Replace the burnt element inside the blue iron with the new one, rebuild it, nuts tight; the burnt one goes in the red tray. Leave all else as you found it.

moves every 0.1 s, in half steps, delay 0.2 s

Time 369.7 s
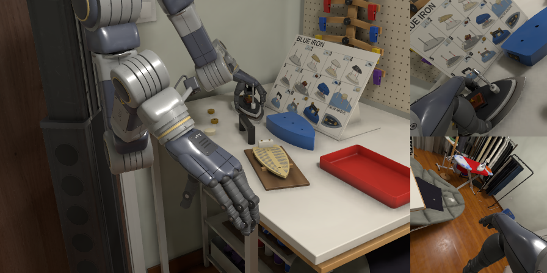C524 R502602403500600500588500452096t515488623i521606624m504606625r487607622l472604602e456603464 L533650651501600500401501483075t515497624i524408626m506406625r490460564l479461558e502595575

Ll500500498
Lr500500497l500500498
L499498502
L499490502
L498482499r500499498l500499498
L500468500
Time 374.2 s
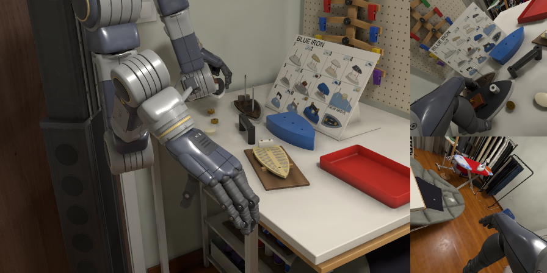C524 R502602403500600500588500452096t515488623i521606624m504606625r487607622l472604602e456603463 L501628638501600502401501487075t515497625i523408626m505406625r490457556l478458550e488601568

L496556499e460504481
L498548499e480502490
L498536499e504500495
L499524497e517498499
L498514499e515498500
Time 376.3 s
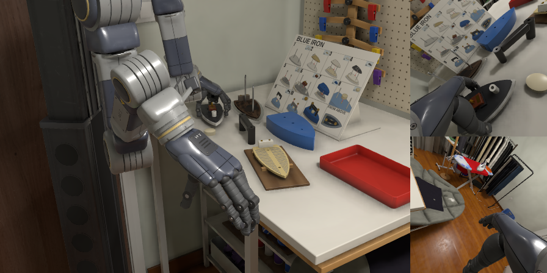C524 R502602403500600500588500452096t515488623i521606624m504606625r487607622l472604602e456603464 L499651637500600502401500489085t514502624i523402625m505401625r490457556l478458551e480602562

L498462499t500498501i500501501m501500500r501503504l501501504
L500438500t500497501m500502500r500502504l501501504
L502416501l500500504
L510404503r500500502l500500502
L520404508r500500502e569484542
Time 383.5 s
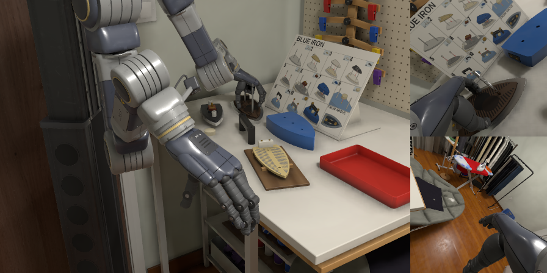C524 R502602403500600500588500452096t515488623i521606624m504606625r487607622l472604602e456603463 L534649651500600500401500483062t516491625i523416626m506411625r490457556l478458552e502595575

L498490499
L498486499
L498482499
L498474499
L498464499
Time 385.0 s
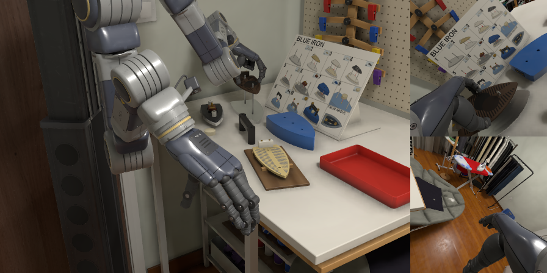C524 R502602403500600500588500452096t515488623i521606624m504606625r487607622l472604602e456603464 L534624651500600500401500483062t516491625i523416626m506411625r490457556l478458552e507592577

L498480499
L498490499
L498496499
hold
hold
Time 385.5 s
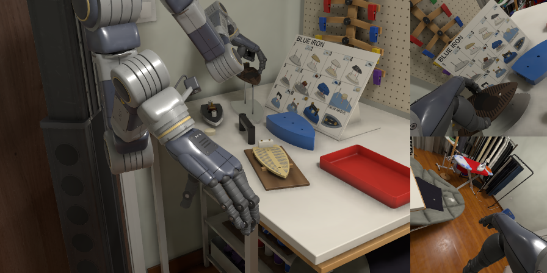C524 R502602403500600500588500452096t515488623i521606624m504606625r487607622l472604602e456603464 L534618651500600500401500483062t516491625i523416626m506411625r490457556l478458552e509591579

L503492490
L509488478
L518492462500498500500
L525496447500496500500e489512448
L533496433500496500500e480516437
L541498421500494500500e464520432
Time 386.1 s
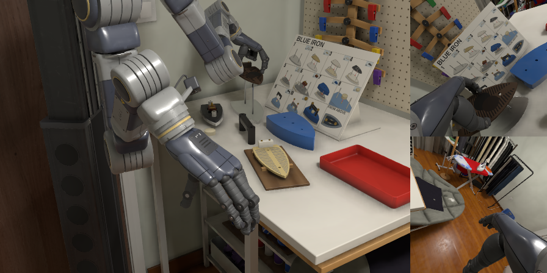C524 R502602403500600500588500452096t515488623i521606624m504606625r487607622l472604602e456603464 L536616647500600500402500482062t516491625i523416626m506411625r490457556l478458552e509592575

L543498415500494500500e454522433
L543498415500494500500e447518442
L543498415500494500500e444516451
L545498416500494500500e445514462
L546498414498494499500e448510471
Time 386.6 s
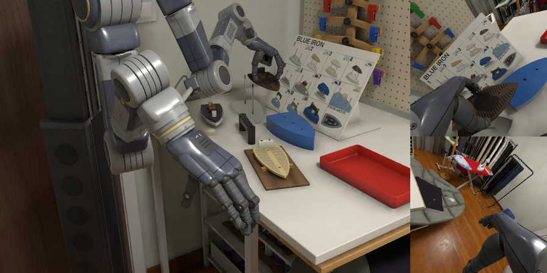C524 R502602403500600500588500452096t515488623i521606624m504606625r487607622l472604602e456603464 L548616625500600501403500477062t516491625i523416626m506411625r490457556l478458552e498597558

L546500414498494499500e457506476
L546500414500494500500e467504477
L546498414500494500500e477500478
L546498414498494499500e489496476
L545498416498494499500e499492470
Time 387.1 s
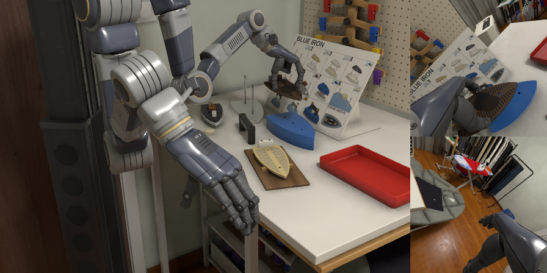C524 R502602403500600500588500452096t515488623i521606624m504606625r487607622l472604602e456603464 L561616602500600501404500471062t516491625i523416626m506411625r490457556l478458552e485599550

L543498415500494500500e504490466
L543498415500494500500e509486463
L546498414501494498500e514484460
L546498414501494498500e517480459
L545498416500494500500e519476458
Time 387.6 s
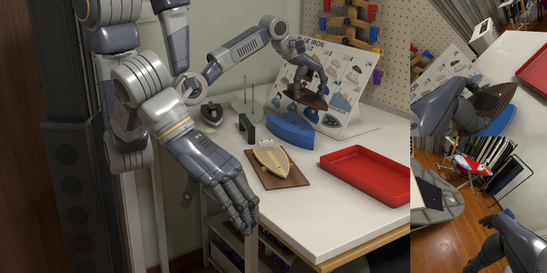C524 R502602402500600500588500452096t515488623i521606624m504606625r487607622l472604602e456603464 L574616578500600500406500465062t516491625i523416626m506411625r490457556l478458552e485597541

L544500417500494500500e523474459
L543502417500496500500e522474463
L543504415500496500500e523472465
L545508416498494499500e527470467
L544514417499494497500e528468471
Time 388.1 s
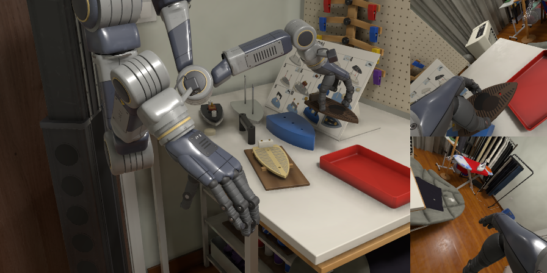C524 R502602402500600500588500452096t515488623i521606624m504606625r487607622l472604602e456603464 L587617554500600501408500460062t516491625i523416626m506411625r490457556l478458552e490590530

L543520421501494498500e531470476
L541528423500494500500
L537540430500494500500
L531548441501494498500
L521552460498494499500
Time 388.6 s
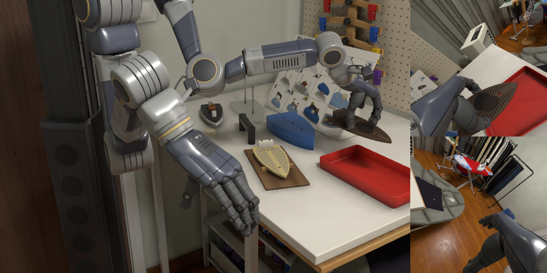C524 R502602402500600500588500452096t515488623i521606624m504606625r487607622l472604602e456603464 L599622530500600501411500455062t516491625i523416626m506411625r490457556l478458552e498582523

L511550478498496499500
L502540492
L498526499
L497512501498498499500
hold
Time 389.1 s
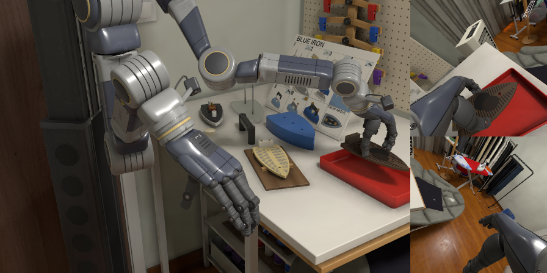C524 R502602402500600500588500452096t515488623i521606624m504606625r487607622l472604602e456603464 L605635520500600501413500451062t516491625i523416626m506411625r490457556l478458552e504579524

L497498501500500500500
hold
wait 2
L498498506
L498498508
L498498506
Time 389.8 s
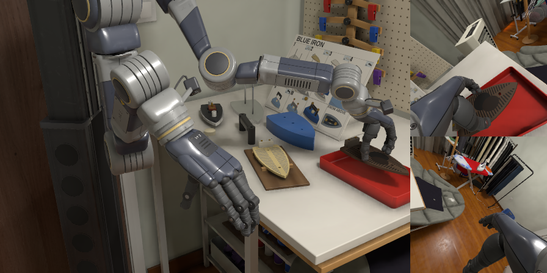C524 R502602402500600500588500452096t515488623i521606624m504606625r487607622l472604602e456603464 L605637520500600500413500451062t516491625i523416626m506411625r490457556l478458552e505579524

hold
hold
L496510501
L491522501
L489538501
L494544500
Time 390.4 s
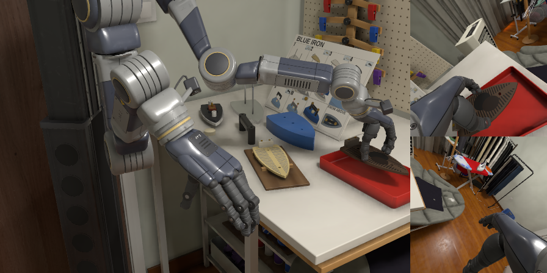C524 R502602402500600500588500452096t515488623i521606624m504606625r487607622l472604602e456603464 L605638520500600500413500450062t516491625i523416626m506411625r490457556l478458552e504580525

L497540503
L497530503
L497520501
L497514501
L497506501
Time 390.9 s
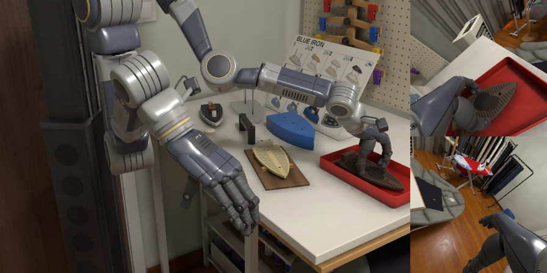C524 R502602402500600500588500452096t515488623i521606624m504606625r487607622l472604602e456603464 L604649520500600500413500450062t516491625i523416626m506411625r490457556l478458552e505582528

hold
hold
Ll500500499
L499500502500498500500t500491500i500501500m500504500r500501502l501501501
Lt499505500i500491500m500496500r500503504l501503503
Lt499514499i500485499m500490500r500502508l501502507
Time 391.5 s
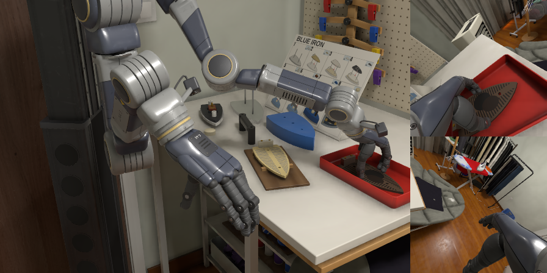C524 R502602402500600500588500452096t515488623i521606624m504606625r487607622l472604602e456603464 L604651520500600500413500450062t516491625i523416626m506411625r490457556l478458551e506582528

L497498503t499517499i500484499m500489500r500501507
Lt500516498m500492500l500500504
L497498501t500506499i500497500m500497500r500500502
L497496501t501500500r500500502l500500501
L497482501t500498501
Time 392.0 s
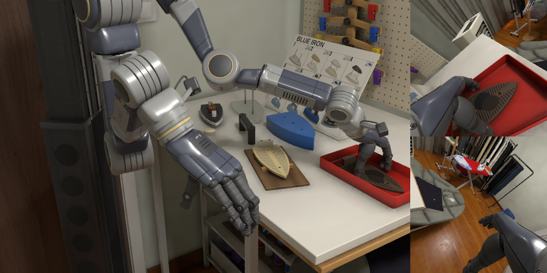C524 R502602402500600500588500452096t515488623i521606624m504606625r487607622l472604602e456603464 L604651520500600500414500450093t515508624i523400625m506400625r490460565l479460558e506581528

L497464501r500500501e494492486
L499442502e490490478
L492426504500502500500t500499500
L467434513500506500500
L436454524500510500500
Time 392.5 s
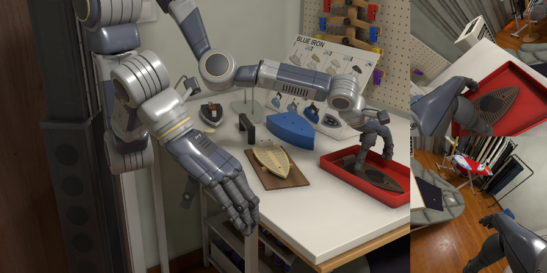C524 R502602402500600500588500452096t515488623i521606624m504606625r487607622l472604602e456603464 L604641520500600500413500450091t515507625i523400625m506400625r490460566l478460559e504580525

L415478532499512502500
L407494536499514502500
L405502537500516500500
L405502537500516500500e415548572
L405502537499516502500
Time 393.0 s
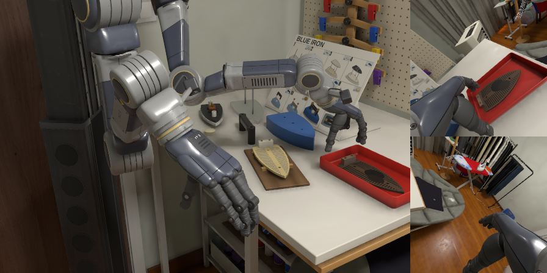C524 R501602402500600500588500452096t515488623i521606624m504606625r487607622l472604602e456603463 L584633527500600500409500460091t515506625i523400625m506400626r490460566l478460559e485591528

L405502535501516503500
L412502535501514503500
L420498534500514500500
L423500531500512500500e507490686
L421506532499512502500e510468664
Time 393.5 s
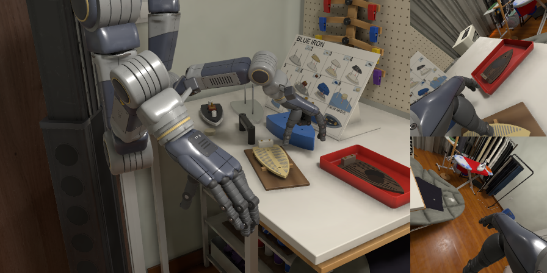C524 R501602402500600500588500452096t515488623i521606624m504606625r487607622l472604602e456603464 L559633536501600501403501474091t515506625i523400625m506400626r490460566l478460559e466602559

L431512527499510504500e502464620
L450514518499506504500e500472573
L472512510
L488504505499502502500
hold
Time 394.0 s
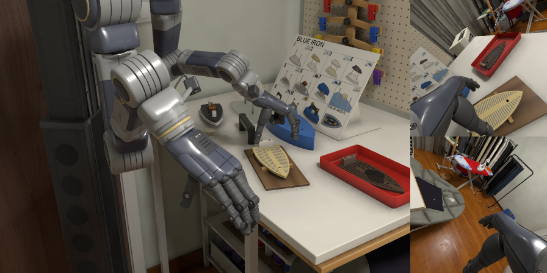C524 R501602403500600500588500452096t515488623i521606624m504606625r487607622l472604602e456603464 L543634542501600500401501483091t515506625i523400625m506400626r490460566l478460559e467596598

hold
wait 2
L498500499
hold
hold
L500502500t500501500i500499500m500499500
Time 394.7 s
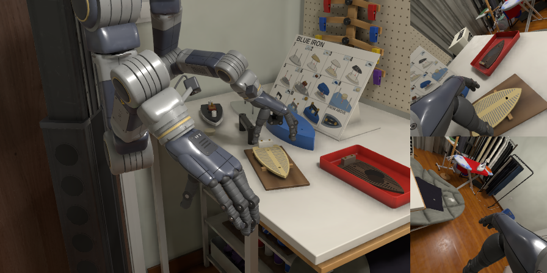C524 R502602402500600500588500452096t515488623i521606624m504606625r487607622l472604602e456603463 L542635543500600500401500484091t515506625i523400625m506400625r490460566l478460559e467595600

L498512499t500504499i500496500m500496500
L498524499
L497540501
L497552501
L497546501
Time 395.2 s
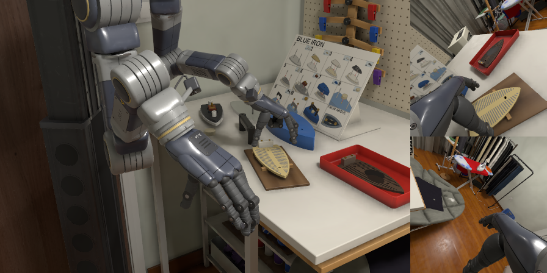C524 R502602402500600500588500452096t515488623i521606624m504606625r487607622l472604602e456603463 L542638542500600500401500484096t515509624i523397625m507397626r490460566l478460559e467595600

L498534499e506498502
L500524500
L499518502
hold
hold
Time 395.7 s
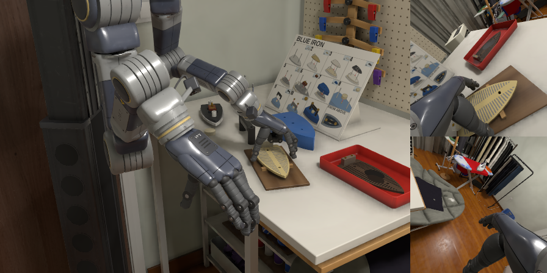C524 R502602402500600500588500452096t515488623i521606624m504606625r487607622l472604602e456603464 L542649542500600500401500484096t515510624i523396625m507396626r490460566l478460559e467594601

L498500499
L498500499
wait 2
Lt500492501i500506501m500504500
hold
Li500506500m500504500
Lt500496500i500503500m500505500
Lt500496500i500503500
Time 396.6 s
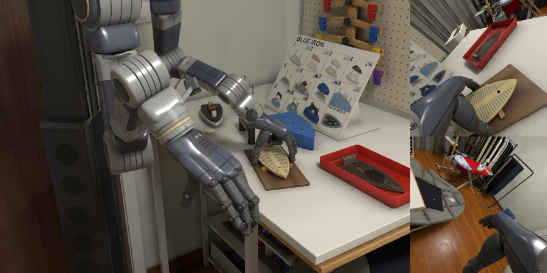C524 R502602402500600500588500452096t515488623i521606624m504606625r487607622l472604602e456603464 L542650542500600500401500484089t515504625i523401626m506399625r490460566l478460559e467594601

Li500504500m500505500
Lt500496500m500505500
Lt500501500i500503500m500500499
Lt500492501m500503500
Lt501474500i500510501m500511500r500500497l501500498
Lt502457495i499518501m499520499
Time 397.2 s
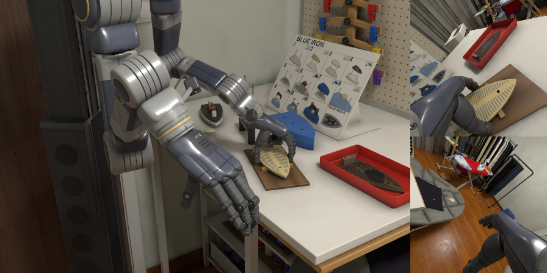C524 R502602402500600500588500452096t515488623i521606624m504606625r487607622l472604602e456603464 L542650542500600500401500484080t515501624i523407626m506405625r490460566l478460559e467594601

Lt502455492i499521500m499522497r500500497l501500497
L497494501i499522499m499523497r500500497
L497486501i499523499m500524497r500500497l500500498
L497476501r500500497l500500498
L500466500r500500497l500500498
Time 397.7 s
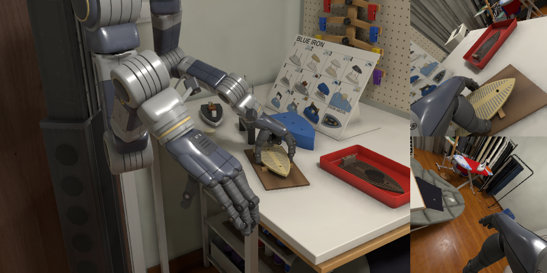C524 R502602402500600500588500452096t515488623i521606624m504606625r487607622l472604602e456603464 L542649542500600500401500484075t515496625i524407626m506405625r490460562l479460556e467594601

L500454500
L498440499i498522500r500499497l500499498e504504495
L496430505e504502495
L498424514e500502494
L496426528t503457493r500499499l500499498e495498503
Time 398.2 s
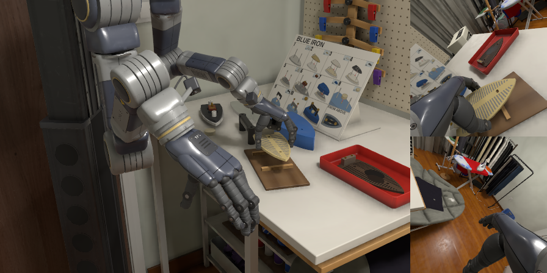C524 R502602402500600500588500452096t515488623i521606624m504606625r487607622l472604602e456603463 L542637542500600500401500484075t515496625i524408626m507405625r490460558l479460553e467595600

L493438548e489488522
L494456567e481474542
L493472577r499499499e471462554
L492484581e461454557
L492492581500498500500e456448555
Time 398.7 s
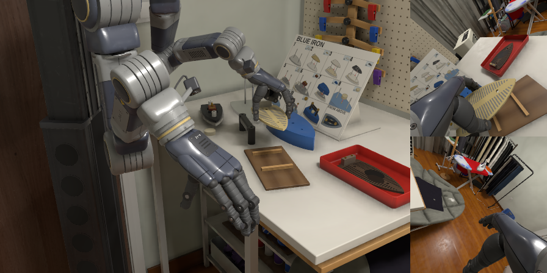C524 R502602402500600500588500452096t515488623i521606624m504606625r487607622l472604602e456603463 L541621555500600500401500484075t515496625i524408626m506405625r490458557l478459551e464592605

L491496583e451444550
L491500583e449444543
L491500583e449444536
L491498583e449446524
L491498583e444464504
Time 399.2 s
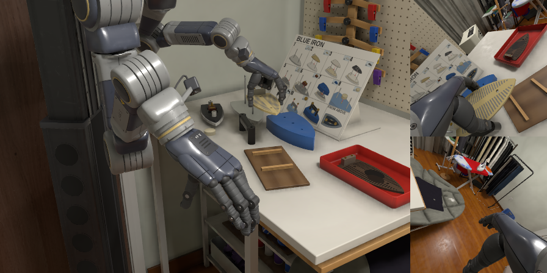C524 R502602403500600500588500452096t515488623i521606624m504606625r487607622l472604602e456603464 L539620578500600500401500483075t515496625i524408626m506405625r490458556l478458551e452577620

L492500581e445482487
L492500581e452492479
L492500581e461496477
L492500581e471502478
L493498584503500499500e479506481
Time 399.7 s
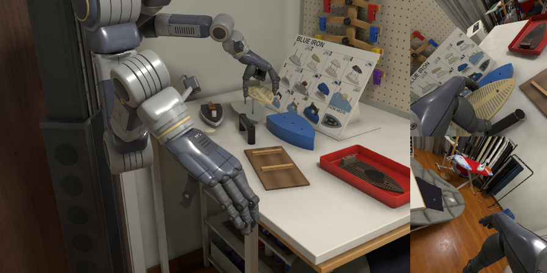C524 R502602403500600500588500452096t515488623i521606624m504606625r487607622l472604602e456603464 L537620601500600500401500483075t515496625i524408626m506405625r490458556l478458551e437569620

L493498584e487512481
L492500581e494518479
L492500581e502522482
L492498581e511524485
L490498579e514516496
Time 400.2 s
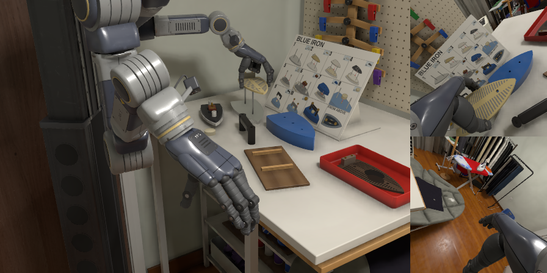C524 R502602403500600500588500452096t515488623i521606624m504606625r487607622l472604602e456603463 L536620624500600500401500483075t515496625i524408626m506405625r490458556l478458551e432571615

L490500579e513498512
L493500571e514494517
L494498561e517504507
L495498544e516508501
L496498528e511502504
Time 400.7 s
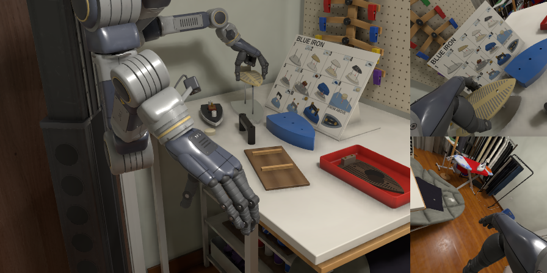C524 R502602403500600500588500452096t515488623i521606624m504606625r487607622l472604602e456603463 L534620645500600500401500483075t515496625i524408626m506405625r490458556l478458551e435573615

L497498516
hold
hold
hold
hold
hold
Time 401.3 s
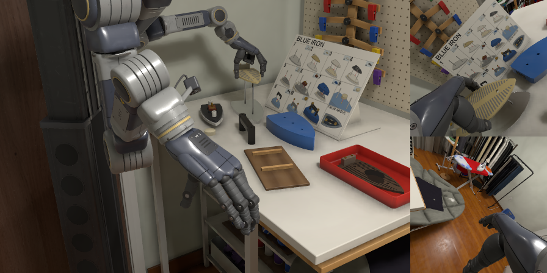C524 R502602403500600500588500452096t515488623i521606624m504606625r487607622l472604602e456603464 L533620651500600501401500483075t515496625i524408626m506405625r490458556l478458551e438574616

L497498497
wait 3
L499504497502500501500
L499512497504500499500
L497514497504500499500
L499510497
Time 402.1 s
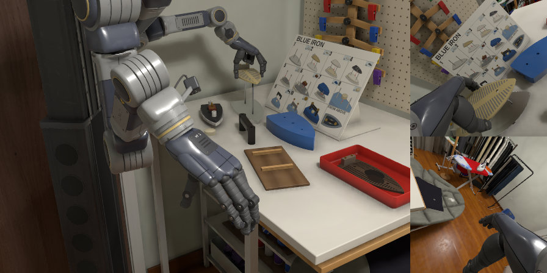C524 R502602403500600500588500452096t515488623i521606624m504606625r487607622l472604602e456603464 L533621651500600501401500483075t515496625i524408626m506405625r490458556l478458551e437574616

L499508497
L498508499
L498504499t504457493r500499499
hold
hold
